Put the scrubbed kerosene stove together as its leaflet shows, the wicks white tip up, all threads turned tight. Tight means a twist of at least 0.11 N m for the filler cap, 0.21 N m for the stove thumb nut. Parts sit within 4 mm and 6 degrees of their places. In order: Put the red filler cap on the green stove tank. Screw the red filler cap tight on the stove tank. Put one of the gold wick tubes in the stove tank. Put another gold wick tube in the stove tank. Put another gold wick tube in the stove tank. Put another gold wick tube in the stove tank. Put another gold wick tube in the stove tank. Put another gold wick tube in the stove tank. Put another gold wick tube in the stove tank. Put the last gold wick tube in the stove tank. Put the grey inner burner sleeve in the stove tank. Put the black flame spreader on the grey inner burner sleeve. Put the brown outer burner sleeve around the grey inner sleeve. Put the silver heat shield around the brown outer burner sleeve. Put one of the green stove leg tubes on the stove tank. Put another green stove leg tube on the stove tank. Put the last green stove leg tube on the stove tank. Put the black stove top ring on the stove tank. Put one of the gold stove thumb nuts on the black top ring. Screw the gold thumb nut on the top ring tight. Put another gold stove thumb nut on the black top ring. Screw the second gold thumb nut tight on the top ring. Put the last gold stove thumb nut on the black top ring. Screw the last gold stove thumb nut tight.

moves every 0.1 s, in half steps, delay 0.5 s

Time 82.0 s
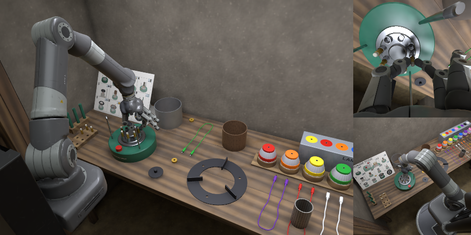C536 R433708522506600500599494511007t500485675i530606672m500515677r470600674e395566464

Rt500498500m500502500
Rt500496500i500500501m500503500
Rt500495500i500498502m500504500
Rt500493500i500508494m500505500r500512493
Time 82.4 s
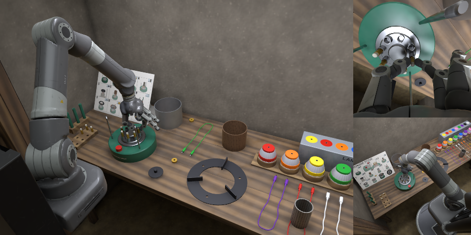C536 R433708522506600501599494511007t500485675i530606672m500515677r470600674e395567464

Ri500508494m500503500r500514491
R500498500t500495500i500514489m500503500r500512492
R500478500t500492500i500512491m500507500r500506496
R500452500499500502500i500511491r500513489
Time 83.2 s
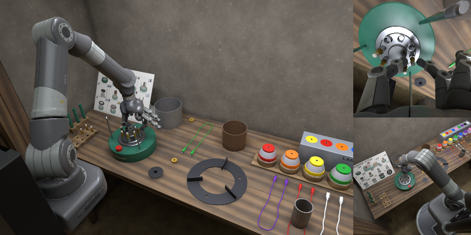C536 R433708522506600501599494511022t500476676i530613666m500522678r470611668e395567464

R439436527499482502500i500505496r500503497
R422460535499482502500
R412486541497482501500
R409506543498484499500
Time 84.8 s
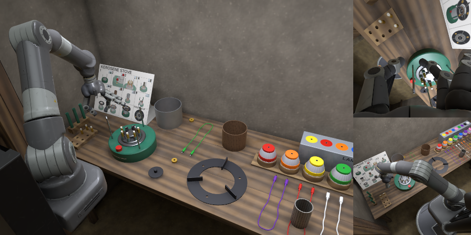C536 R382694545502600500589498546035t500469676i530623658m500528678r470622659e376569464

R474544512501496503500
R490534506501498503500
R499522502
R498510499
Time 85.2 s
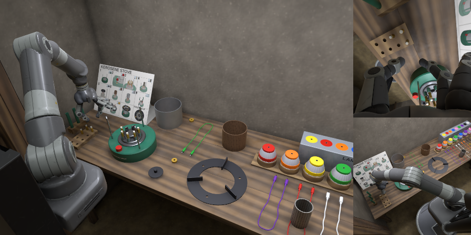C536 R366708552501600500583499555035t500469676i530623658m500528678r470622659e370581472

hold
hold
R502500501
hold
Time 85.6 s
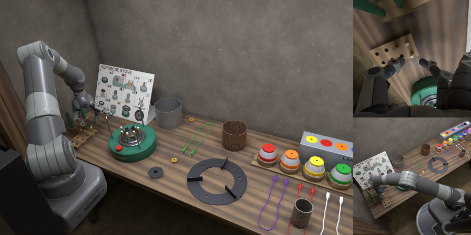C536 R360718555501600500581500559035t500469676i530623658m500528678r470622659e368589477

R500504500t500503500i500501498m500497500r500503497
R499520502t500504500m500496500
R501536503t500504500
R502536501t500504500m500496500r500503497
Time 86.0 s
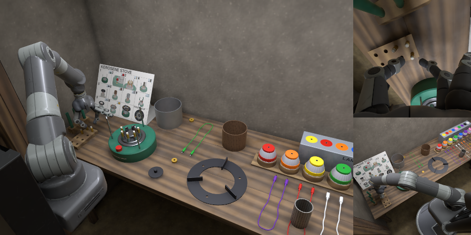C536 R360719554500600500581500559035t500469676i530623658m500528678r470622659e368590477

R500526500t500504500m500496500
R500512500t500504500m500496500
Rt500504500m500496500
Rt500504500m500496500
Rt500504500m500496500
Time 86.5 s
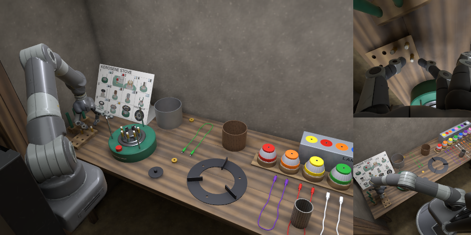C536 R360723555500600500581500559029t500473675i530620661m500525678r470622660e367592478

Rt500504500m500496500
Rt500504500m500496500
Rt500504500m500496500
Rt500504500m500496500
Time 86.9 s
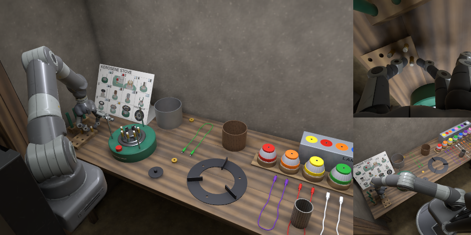C536 R360727555500600500581500559020t500477675i530619662m500521678r470621660e367595479

Rt500501500m500499500
Rt500502499i500504497m500494498r500502498
R500498500t500505497i500499500m500490495r500498502
R500484500t500506497i500495504m500489495r500494505
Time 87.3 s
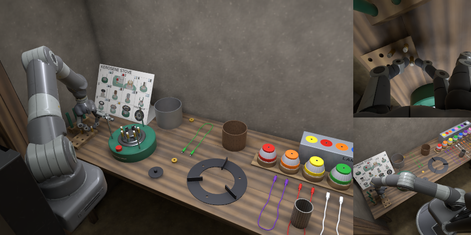C536 R360727555500600500581500559011t500481675i530619662m500516678r470621660e367594479

R501466498t500507498i500492506m500489496r500492506
R504454497501500498500t500507498i500492506r500492506
R512446495501502498500i500492505r500494504
R530434490501504498500i500492505r500495504
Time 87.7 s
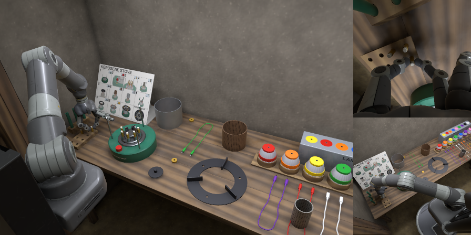C536 R360727555500600500581500559009t500483676i530620661m500515678r470621661e367594479

R549426482500508500500i500492505r500495503
R563424478500510500500i500492505r500495503
R571430475498510499500
R574436473499510497500i500496502r500496502
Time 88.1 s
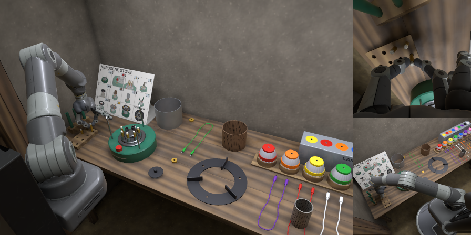C536 R360720555501600501581499559007t500483675i530613666m500514678r470613667e368590477

R579438473499510497500
R582442472498510499500i500498501r500497502
R584448471498510499500i500498501r500497502
R585454469501510498500e525466468
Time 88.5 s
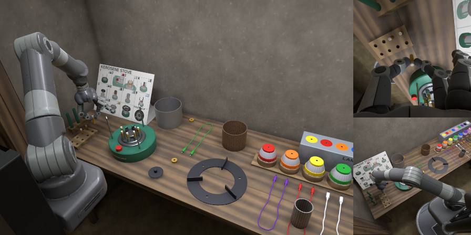C536 R370705552501600502584498554007t500483675i530603672m500514678r470606671e372578470

R588458468501510498500r500499500
R590468467498510499500
R595478467498510499500
R595494467499512497500i500499500r500498501
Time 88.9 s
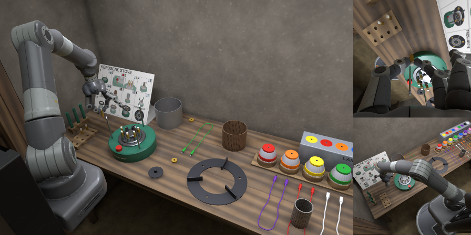C536 R387691546502600502588497548007t500484675i530599675m500514678r470602673e379567463

R590512467499512497500
R579538473501512498500i500498500r500497501
R564562479501512498500
R540570487499510497500
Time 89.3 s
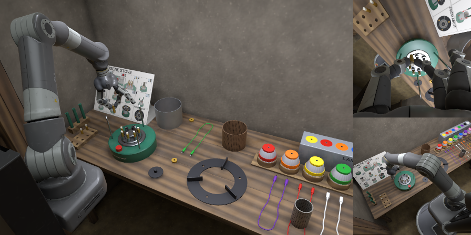C536 R403682540503600502591496542007t500484675i530598675m500514678r470600675e386560456

R520568492499506497500i500499501r500498501
R506554496
R501540498
R500524500
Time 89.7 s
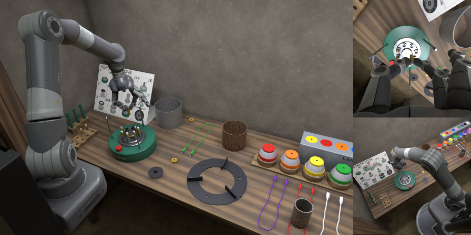C536 R426684532504600502594496533007t500484675i530596676m500514678r470598675e393559455

R500512500
hold
hold
hold
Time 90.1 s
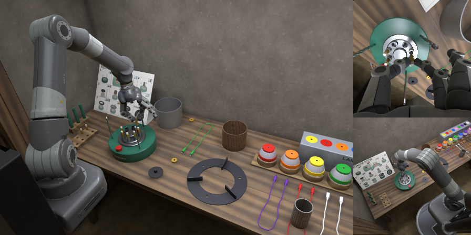C536 R432697530505600501596495528007t500484675i530595676m500514678r470596676e396565462

R500506500
R500514500
R500520500
R499524502501500503500
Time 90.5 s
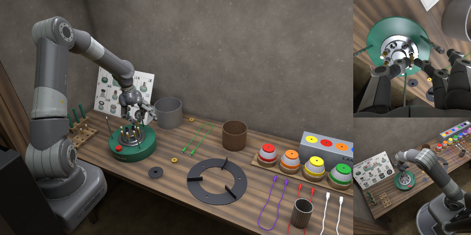C536 R432702530505600501596495528007t500484675i530595677m500514678r470595676e396566464

R500524500
R503520499500500500500
R500510500
hold
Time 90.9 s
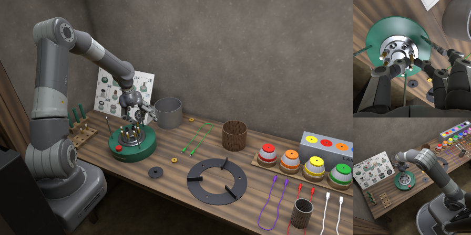C536 R432704530505600501596495528007t500484675i530595677m500514678r470595676e396567464

hold
hold
R500502500t500503499m500494498
R500504500t500499500m500499500
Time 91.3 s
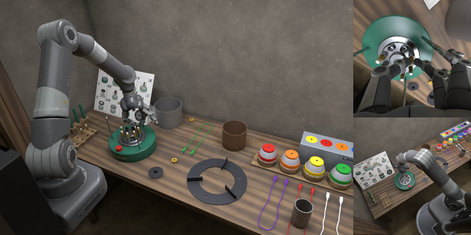C536 R432708530504600501596495528007t500484675i530594677m500514678r470595676e397569467

Rt500498500m500501500
Rt500497500m500503500
Rt500497500m500504500
Rt500494500i500509496m500507500r500508496
Rt500495500i500517491r500517491
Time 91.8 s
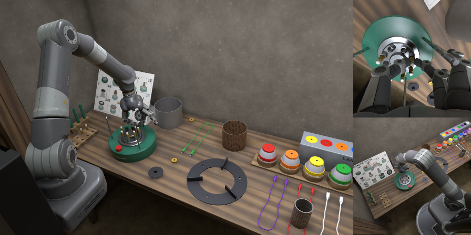C536 R432708530504600501596495528007t500483675i530594677m500514678r470595676e397569467

Ri500517490r500522486
R500496500t500496500i500514490m500504500r500519487
R500476500t500493500i500513490m500507500r500512490
R498450499i500511491m500506500r500507494
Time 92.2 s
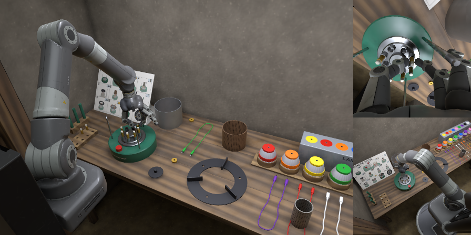C536 R432709530504600501596495528014t500480676i530595676m500517678r470595676e397570467

R493424501i500508494r500503497
R485408504499500502500r500503497
R467406508i500502498
R447416511
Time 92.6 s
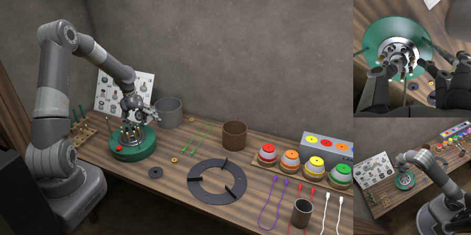C536 R432708530504600501596495528025t500475676i530614665m500523678r470619662e397569467

R424440518r500503497
R408464523497500501500r500503497
R400490525i500503497r500503497
R399510527499500502500i500503497
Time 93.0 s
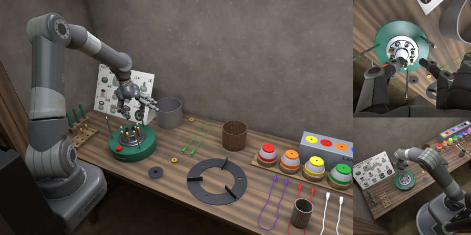C536 R430693531504600502596496528035t500470676i530624657m500528678r470620661e395562459

R400524525r500505496
R402532525i500503497
R403540523501500503500i500503497r500506495
R405546524i500503497r500505496
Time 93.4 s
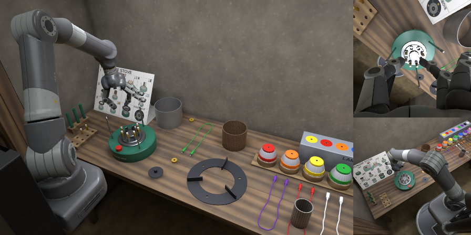C536 R412678535504600501596496528036t500469676i530620661m500529678r470617664e388557453

R410552524i500507494r500504496
R410556522499500502500r500503497
R413558521i500508493
R416560520i500503497
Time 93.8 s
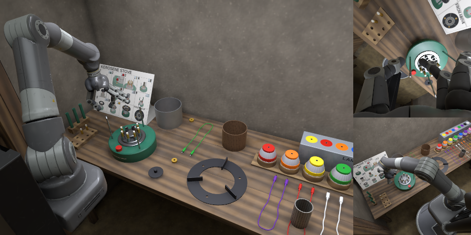C536 R393683540503600501596497528036t500469676i530619662m500529678r470619662e380561456

R420562520e456552525
R426564518501500503500e459552524
R436562515
R452554511
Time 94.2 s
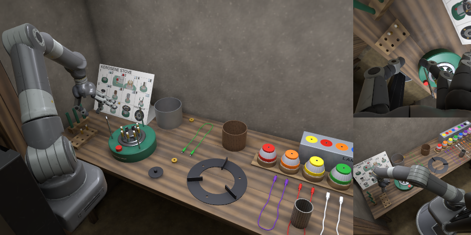C536 R369695545502600500596498527036t500469676i530623658m500529678r470624658e371570463

R471546508
R485536504
R495522502501500503500
R499510502
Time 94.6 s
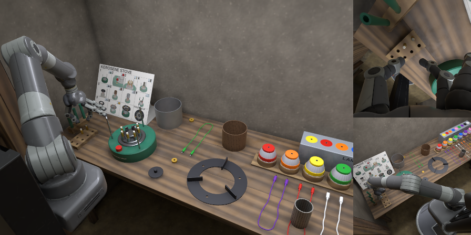C536 R354708549502600499596499527036t500469676i530625657m500529678r470624657e361581469

hold
hold
hold
R502518501t500505500m500495500
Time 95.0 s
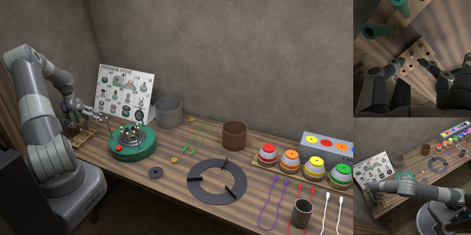C536 R346719551501600499596499527036t500469676i530625657m500529678r470624657e357590473

R503536504
R501538503m500495500
R499528502t500505500m500495500
R500512500t500505500m500495500
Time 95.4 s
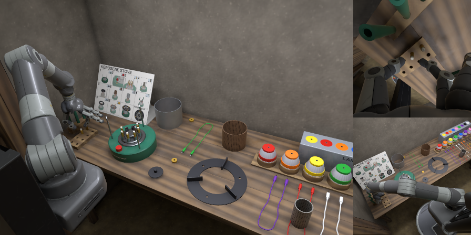C536 R346719551500600500596500527036t500469676i530625657m500529678r470624657e357591473

Rm500495500
R500500500t500505500m500495500
Rt500504500m500495500
Rt500504500m500495500
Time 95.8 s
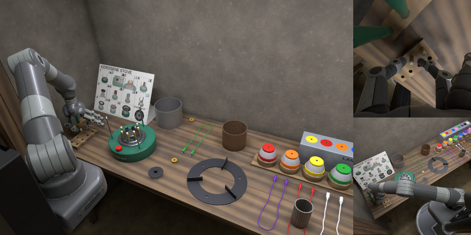C536 R346726551500600499596500527026t500474676i530625657m500524678r470624657e357594475

Rt500504500m500495500
Rt500504500m500495500
Rt500501500m500497499
Rt500503499i500497503m500493497r500497503
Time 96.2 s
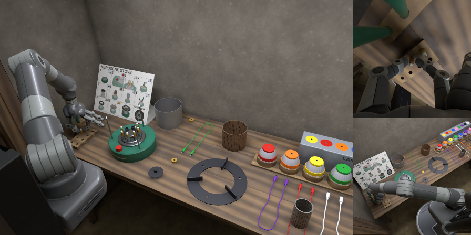C536 R347727552500600500596500527017t500478676i530625657m500518678r470624657e357595476

Rt500506497i500493506m500489495r500493506
R500498500t500507497i500493506m500489495r500493506
R500482500t500508497i500492506m500488495r500492506
R503464499501498498500i500492506r500492506
R511452496501494498500i500492506r500492506
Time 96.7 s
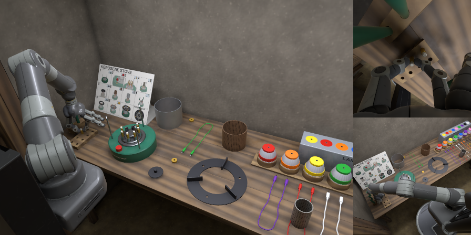C536 R346727552500600500596500527008t500482676i530625657m500514679r470624657e357595476

R523448494501488498500i500492505r500492505
R547442490501474498500i500492505r500492505
R571436484500458500500i500492505r500493504
R583436482500452500500i500492505r500492504
